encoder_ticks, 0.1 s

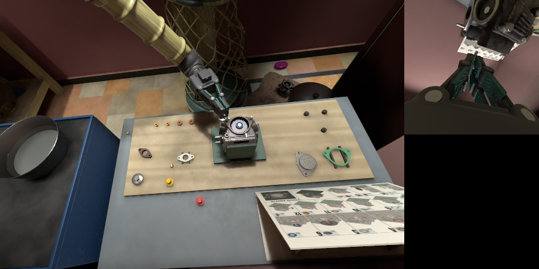R joints 144 62 -25 132 144 -85 148, 566 -583 198, 94 -35 -5, 35 94 -4, 4. Torso joints 743. Camera 784 -843 670, -39 29 -87, 74 67 -10
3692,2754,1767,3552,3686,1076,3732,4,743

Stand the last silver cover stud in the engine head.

3675,2784,1795,3537,3660,1063,3734,0,743
